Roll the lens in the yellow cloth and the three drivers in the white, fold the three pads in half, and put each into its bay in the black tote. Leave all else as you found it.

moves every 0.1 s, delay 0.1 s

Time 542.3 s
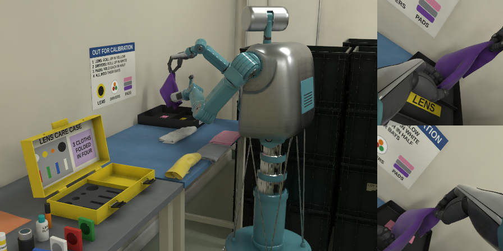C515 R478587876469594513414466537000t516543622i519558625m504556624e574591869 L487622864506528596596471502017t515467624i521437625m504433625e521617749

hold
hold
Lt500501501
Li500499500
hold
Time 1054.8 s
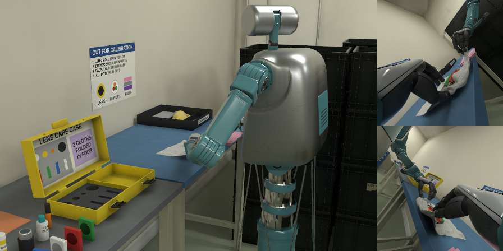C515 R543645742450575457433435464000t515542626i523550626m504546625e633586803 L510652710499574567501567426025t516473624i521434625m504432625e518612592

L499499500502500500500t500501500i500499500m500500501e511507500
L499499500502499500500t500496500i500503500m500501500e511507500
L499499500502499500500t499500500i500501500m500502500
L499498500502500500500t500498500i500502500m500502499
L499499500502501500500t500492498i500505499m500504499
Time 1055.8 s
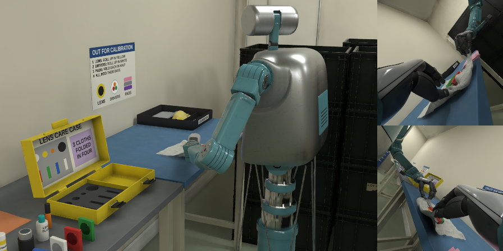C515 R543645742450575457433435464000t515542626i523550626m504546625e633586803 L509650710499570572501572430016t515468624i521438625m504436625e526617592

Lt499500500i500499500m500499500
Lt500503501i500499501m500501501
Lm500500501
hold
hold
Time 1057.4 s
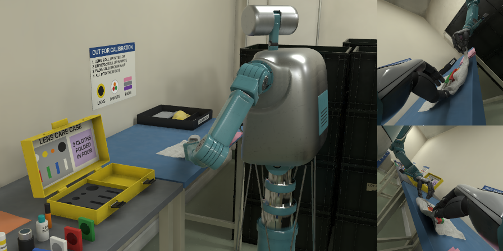C515 R543645742450575457433435464000t515542626i523550626m504546625e633586803 L509652706499575566501566425024t515472625i521434626m504434625e521613589

L498501492t500502500i500498500m500498500
L499501491498499500500
L499500490498499500500t500502500
L498500491498498500500i500499500m500499500
L498500492497498500500t500502500i500498500m500498500
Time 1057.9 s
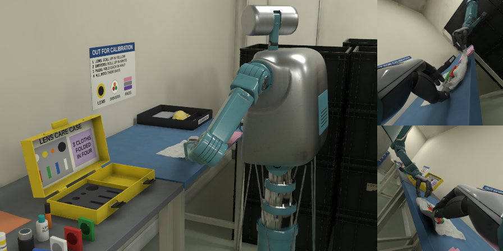C515 R543645742450575457433435464000t515542626i523550626m504546625e633586803 L508653701498578563503563423028t515475625i521432626m504432625e520609586

L498498494496498500500
L497497495496497499500t500502500
L498495496496496499500i500499500m500499500
L498493496496496500500i500499500m500499500
L497492496495495500500
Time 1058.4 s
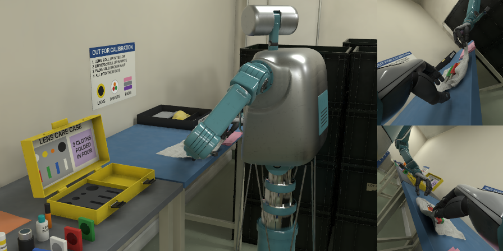C515 R543645742450575457433435464000t515542626i523550626m504546625e633586803 L507651698495582557508558419032t515477625i521430626m504430625e513602584

L498493497495494499500
L499494500495494499500e482484506
L500495501494494499500t500501500i500499500m500499500e483486509
L500495502494493498500e486489510
L501495503494492497500e488494511
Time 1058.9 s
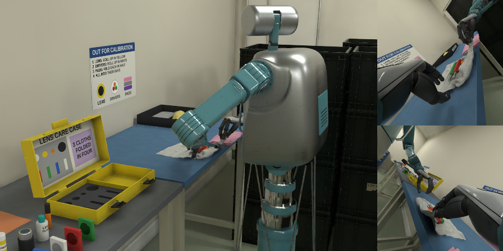C515 R543645742450576457433435464000t515542626i523550626m504546625e633586803 L506648697490587548518549415034t515477624i521429626m504429626e504592586

L502495504493492497500e489497512
L502494505493492497500
R500499500 L502494506493492497500
L502495506494491496500
L501495506494491496500
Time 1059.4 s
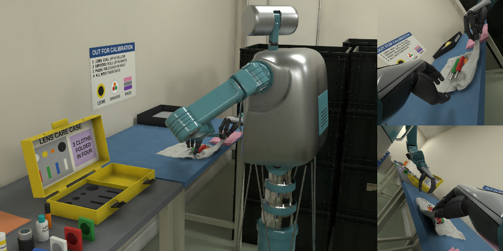C515 R543645742450575457433435464000t515542626i523550626m504546625e633586803 L507645699489593535534537414035t515478624i521428626m504428626e499591593

L502495506494492496500
L502495506495492496500
L502496506496492496500
L501496505496493496500
L501497505496494497500
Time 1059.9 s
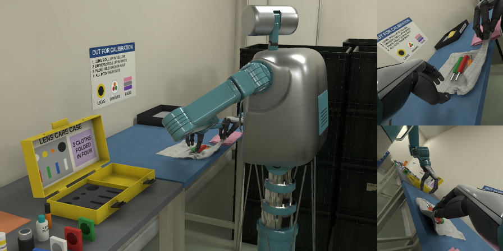C515 R543645742450576457433435463000t515542626i523550626m504546625e633586803 L508643702492596525550526417035t515478624i521428626m504428626e495593602

L501498504497495498500
L501498503499497498500
hold
L500500501500499500500
hold
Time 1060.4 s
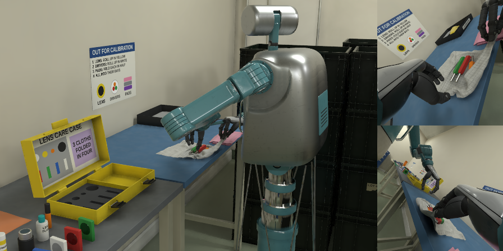C515 R543645742450576457433435463000t515542626i523550626m504546625e633586803 L509642703494598521556521420035t515478624i521428626m504428626e494594606

hold
L501502501499499500500i500501500m500501500
L503503503498497500500t501498500i500502500m500503500e498503511
L504505504497495500500t501495499i500504499m500502499
L505505505497493501500t500497500m500502500
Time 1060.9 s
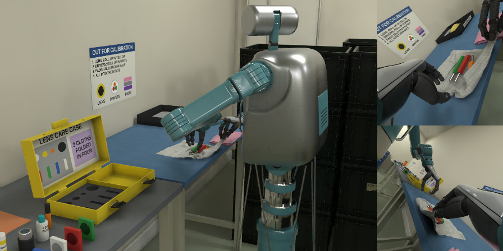C515 R543645742450576457433435463000t515542626i523550626m504546625e633586803 L509643704493598519559519421032t515477624i521430626m504430626e494595609

L505506505496493501500t500498500i500503500m500501500
L505507505496493500500t500494499i500505500m500503500
L505508505496493500500t500501500i500500501m500501500
L505507505497494500500t500494499i500503499m500503499
L504507504497494499500t500501501i500501500m500502500
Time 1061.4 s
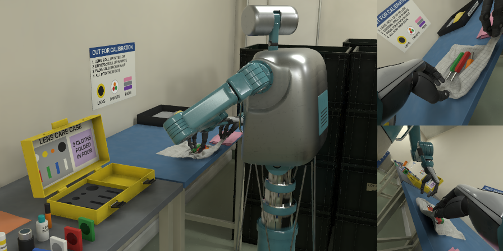C515 R543645742450576457433435463000t515542626i523550626m504546625e633586803 L512647706491599511568515428024t515472624i521434626m504432625e495601619

L503507503498495499500t500499500i500503499m500501500
L503507503498496499500t501494499i500506499m500502500
L502507502498496499500t500499500i500499500m500499500
L502507502499496498500t500497499i500501500m500501500
L501508501499496498500t499502501i500498501m500501500
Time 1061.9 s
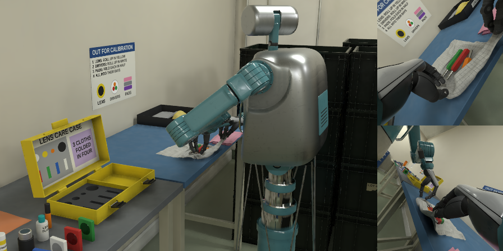C515 R543645742450576457433435464000t515542626i523550626m504546625e633586803 L514651708492599507575510434018t516468624i521438625m504434625e497605625

L501508501498497498500t500499500m500501500
L501508502498497498500t500496499i500503499m500502499
L500507502499497499500t500501500i500501500m500499500e501501505
L500506501499498499500t500497500i500502500m500501500
L500504501499498499500t500495499i500503499m500502500
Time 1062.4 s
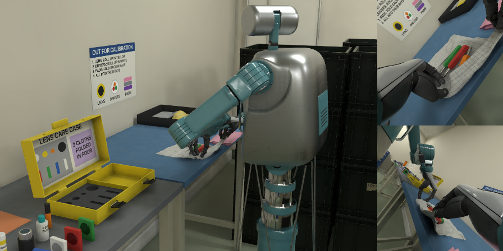C515 R543645742450576457433435464000t515542626i523550626m504546625e633586803 L514655708495600504579506439015t515467623i521438625m504435625e499607627

L501503500t501493498i500505498
L500502500i500503499m500502500
Lt500500501i500500501
Lt500503501i500498501
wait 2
Lt499502501
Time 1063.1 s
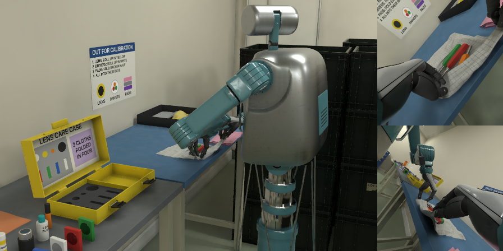C515 R543645742450575457433435464000t515542626i523550626m504546625e633586803 L514656709496600503580505440010t516464623i521441624m504438625e499608628

hold
Lt499500500i500501500
Lt500498499i500502500m500501500
Lt500496499
Lt501495499i500503500m500502500
Lt501492498i499505498m500503499
Lt501492498i499506498m500503499
Lm500503499
L499500500t500494498i500504499
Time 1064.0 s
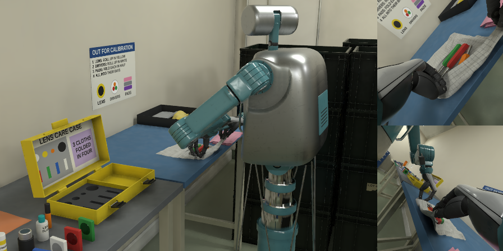C515 R543645742450575457433435464000t515542626i523550626m504546625e633586803 L514656709496600503580505440000t516457622i521446623m504441624e499608628

Li500505499m500502500
Li500504499
Li500505499m500502500
Li500505498
Lt501493498i500506498
Lm500502499
L500500501t502489496i499508497m500503499
Lt503482492i498514494m500505498
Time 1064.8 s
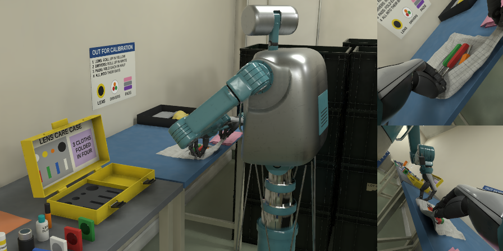C515 R543645742450575457433435464000t515542626i523550626m504546625e633586803 L514656709496600503580505440000t516455622i521446624m504445623e499608628

Lt503481491i498515493m500505498
Lt503481491i499516493
hold
Lm501503499
Lt505481491i503517493
hold
Lm500504498
Li503518492
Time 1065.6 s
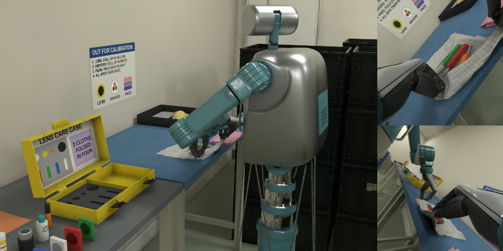C515 R543645742450575457433435464000t515542626i523550626m504546625e633586803 L514656709496600503580505440000t513454622i516446625m505448623e499608628

Lt505480490
hold
Li496515493m500505498
L499499499t504484492
L499498499i496510495
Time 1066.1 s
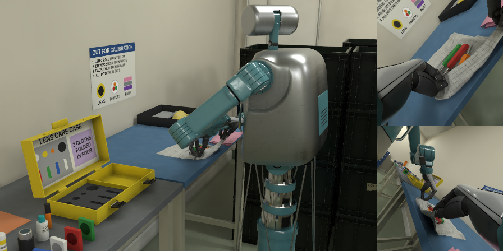C515 R543645742450575457433435464000t515542626i523550626m504546625e633586803 L514656709496600503580505440000t514449620i524453623m504448623e499608628

L500496500
L500496500501500501500
L500495499i495508496
L500495498m501505498
L500495499501500501500
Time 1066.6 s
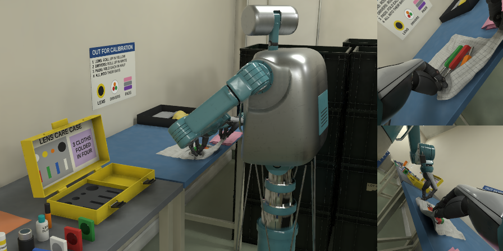C515 R543645742450575457433435464000t515542626i523550626m504546625e633586803 L514654708495600504579506440000t514444618i522454622m503449623e499607627

L500496499i499511495
L500496499t505493497i500509496m502505498
L500496500500500501500t503500499i501503499m501502499
L500497500t501507502i501497503m501500501
L500498500t499512503i500494503m500497501
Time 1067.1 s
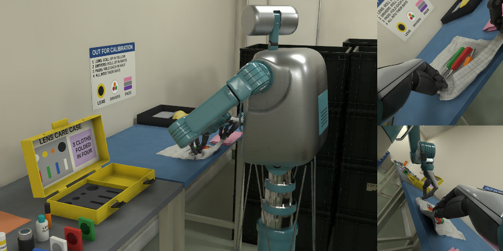C515 R543645742450575457433435464000t515542626i523550626m504546625e633586803 L514652708493600505579508440000t515444618i523454623m504449624e499607627

Lt499511504i501496502m500497502
Lt498510503m500497501
Lm500497502
Lt497509502i501497501
L500499500t497509502i502495501m499497502
R499499500501500499500 L500497500t497510502i503492502m499496502
R498498501 L499495500501501499500t496513502i503491502m499493502
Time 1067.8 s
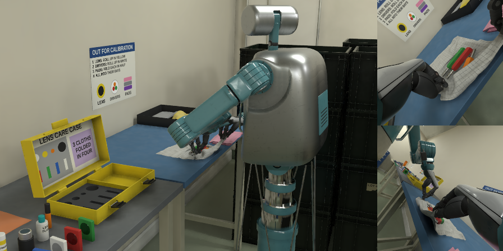C515 R543645742451576457433435463000t515542626i523550626m504546625e633586803 L513651708493600505579508440000t514448617i524452625m503450624e498607627

R497497501 L499494501t496516503i503490503m500492503
R497497501 L500493502500501498500t496517503i504490502
R497496501501500500500 L500492502499501498500t496516503i503488502m500492502
R497496501 L499492503500502497500t499508501i501493501m500495500
R496496502501501499500 L499493503500502497500t501503502i499494502
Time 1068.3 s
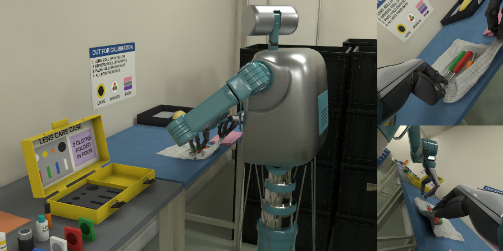C515 R541643742451577458433436462000t515542626i523550626m504546625e633586804 L513647709496600505578506438007t510465619i526445627m503442626e497605627

R496497502 L499494503499501497500t502502502i498495501m500497500
R496497502501501500500 L499495503499501497500t502502502i498494500e495494503
R495497501502501500500 L498497504499501497500t502502502m501498500
R495497501 L498497505499501496500i499494500
R496497501501501499500 L499497506499501495500t502502501i499496499m500498499
